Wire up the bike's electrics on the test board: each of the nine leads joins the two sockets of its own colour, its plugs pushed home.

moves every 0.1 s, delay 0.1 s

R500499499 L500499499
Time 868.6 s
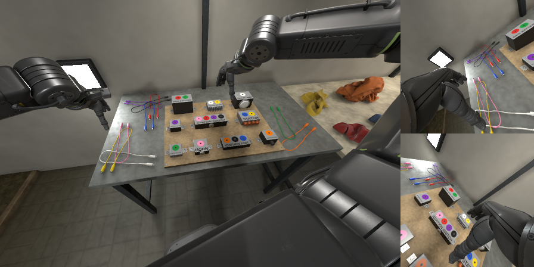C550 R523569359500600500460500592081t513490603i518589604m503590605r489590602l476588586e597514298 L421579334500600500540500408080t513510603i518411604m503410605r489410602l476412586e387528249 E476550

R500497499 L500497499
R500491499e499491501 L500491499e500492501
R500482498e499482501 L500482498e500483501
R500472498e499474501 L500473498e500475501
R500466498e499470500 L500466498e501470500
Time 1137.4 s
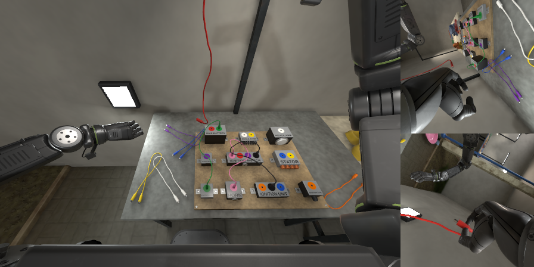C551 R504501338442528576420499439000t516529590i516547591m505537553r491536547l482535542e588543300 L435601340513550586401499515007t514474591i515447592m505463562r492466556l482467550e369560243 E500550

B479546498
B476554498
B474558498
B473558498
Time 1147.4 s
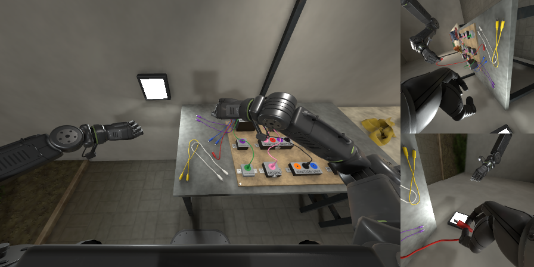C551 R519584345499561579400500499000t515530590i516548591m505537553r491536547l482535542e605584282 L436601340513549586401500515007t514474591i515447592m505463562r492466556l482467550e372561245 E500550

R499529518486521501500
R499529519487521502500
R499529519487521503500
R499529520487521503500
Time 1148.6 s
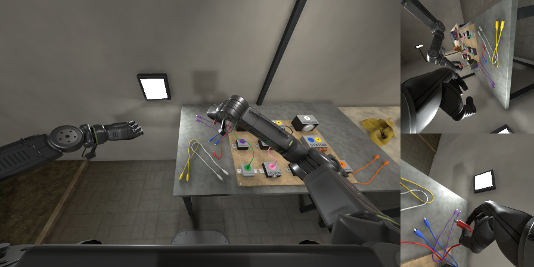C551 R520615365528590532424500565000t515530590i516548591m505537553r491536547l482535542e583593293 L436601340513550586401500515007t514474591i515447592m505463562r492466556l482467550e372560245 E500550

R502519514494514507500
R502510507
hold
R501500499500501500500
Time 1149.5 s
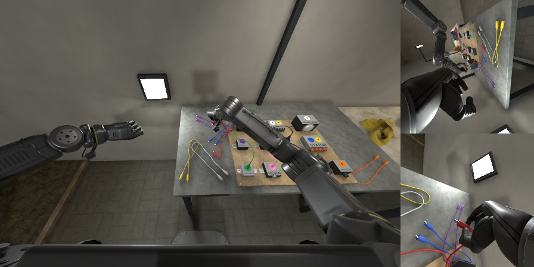C551 R520620368527594523433500575000t515530590i516548591m505537553r491536547l482535542e579595293 L436601340513549586401500515007t514474591i515447592m505463562r492466556l482467550e372560245 E500550

R502518513495513507500
R502526519493518510500
R502528520493520511500
R502528520493521512500
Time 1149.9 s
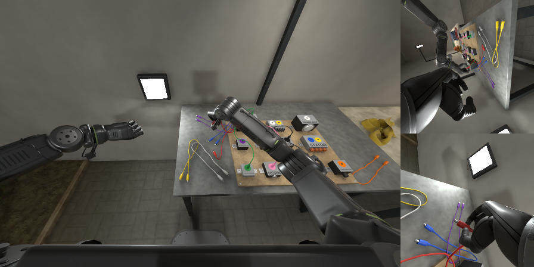C551 R520626372522596515444500583000t515530590i516548591m505537553r491536547l482535542e574597294 L436601340513549586401500515007t514474591i515447592m505463562r492466556l482467550e372560245 E500550

R503527519494521513500
R503527518495521513500
R503527517496521513500
R503527516497521513500
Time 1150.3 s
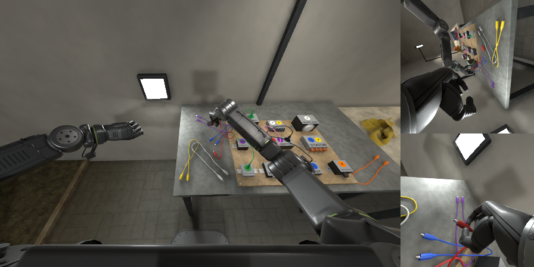C551 R520635379510599503465500594000t515530590i516548591m505537553r491536547l482535542e567599295 L436601340513549586401500515007t514474591i515447592m505463562r492466556l482467550e372560245 E500550

R503527516498521513500
R503527515499521514500
R503526514499521514500
R503525512500521514500
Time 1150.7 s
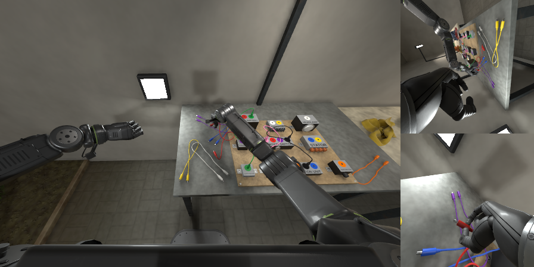C551 R520645384495600499488500599000t515530590i516548591m505537553r491536547l482535542e561600295 L436601340513550586401500515007t514474591i515447592m505463562r492466556l482467550e372560244 E500550

R503524511501521513500
R503522508501519512500
R503519506502516510500
R502515504502513508500
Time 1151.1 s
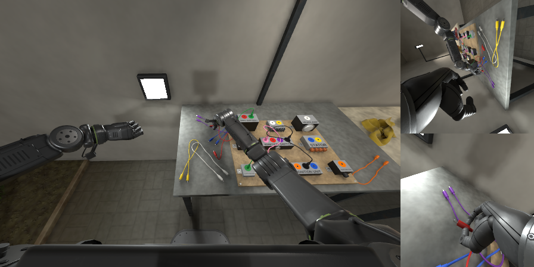C551 R520653388480598502511500599000t515530590i516548591m505537553r491536547l482535542e556601294 L436601340513549586401500515007t514474591i515447592m505463562r492466556l482467550e372560244 E500550

R501512502502510507500
R501510501501507505500
R502510500501505503500
R502509500501503502500
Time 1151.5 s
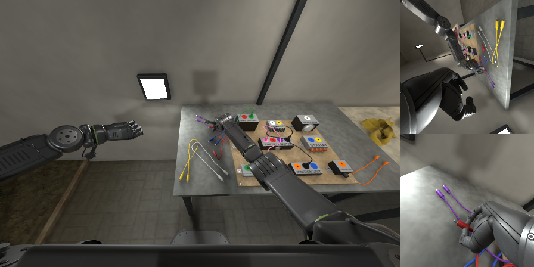C551 R520657389474596506522500598000t515530590i516548591m505537553r491536547l482535542e554601294 L436601340513549586401500515007t514474591i515447592m505463562r492466556l482467550e372560245 E500550

R501508500
R501506499
R501504499
R501502499
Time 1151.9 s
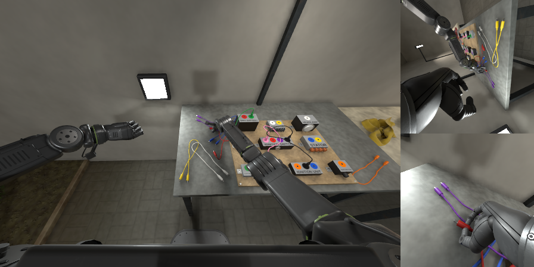C551 R520660390473596507524500597000t515530590i516548591m505537553r491536547l482535542e552601294 L436601340513549586401500515007t514474591i515447592m505463562r492466556l482467550e372560245 E500550

hold
hold
hold
hold
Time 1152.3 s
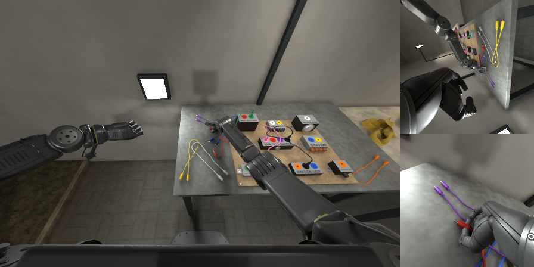C551 R520660390473596507524500597000t515530590i516548591m505537553r491536547l482535542e552601294 L436601340513549586401500515007t514474591i515447592m505463562r492466556l482467550e372560245 E500550

Rt502516491i503484490
Rt501512494i502489493m500500502r500500501l500500501
Rt500503498i500498498m500499506r500498506l500499502
Rt500497500i500505500m500500507r500498505l501497505
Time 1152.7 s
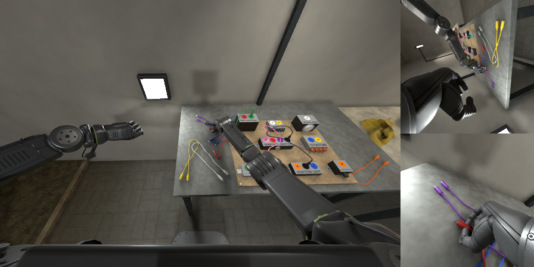C551 R520660390473596507524500597000t515529590i515548592m505537554r491536547l481535543e552601294 L436601340513549586401500515007t514474591i515447592m505463562r492466556l482467550e372560245 E500550

Rt500496501i500506500m500500508r500498507l501498506
Rt500496501i500505500m500500505
Ri499503500r500500503
Rt500499500i499500500l500500501
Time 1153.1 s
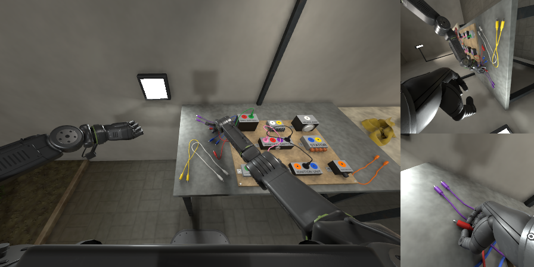C551 R520660390473596507524500597007t515526591i515554592m505537562r491533555l482533549e552601294 L436601340513549586401500515007t514474591i515447592m505463562r492466556l482467550e372560245 E500550

Rl500500501
Ri500499500
hold
R501497498
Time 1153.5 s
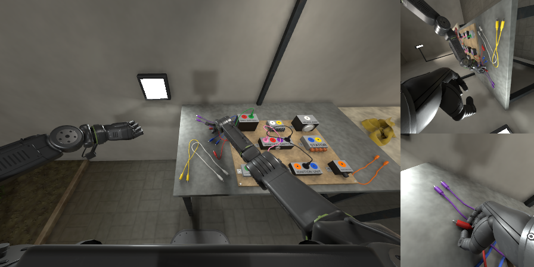C551 R520660390473596507524500597007t515525590i515554592m505537562r491534555l482533550e552601294 L436601340513549586401500515007t514474591i515447592m505463562r492466556l482467550e372560245 E500550

R501494498
R501488498
R501481499
R501473499
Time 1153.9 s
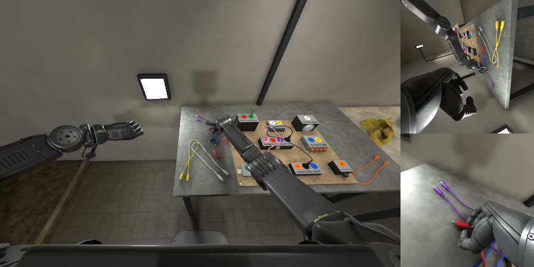C551 R520658390473596507524500597007t515525591i515554592m505537562r491534555l482533550e554602294 L436601340513549586401500515007t514474591i515447592m505463562r492466556l482467550e372560244 E500550

R501468499
R501475499
hold
hold
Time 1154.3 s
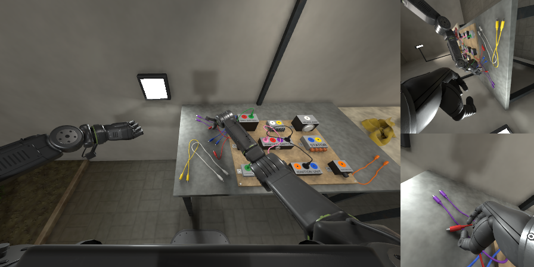C551 R520650390473596507524500597007t515525591i515554592m505537562r491534555l482533550e556602294 L436601340513549586401500515007t514474591i515447592m505463562r492466556l482467550e372560245 E500550

hold
hold
hold
hold
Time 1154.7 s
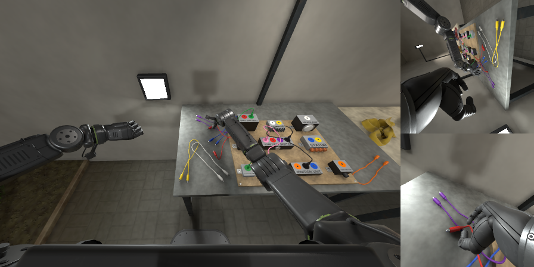C551 R520649390473596507524500597007t515525591i515554592m505537562r491534555l482533550e556602294 L436601340513549586401500515007t514474591i515447592m505463562r492466556l482467550e372560245 E500550

R502492497500499499500
R503486496499497498500e508496503
R504480495499493495500
R506476493499489492500
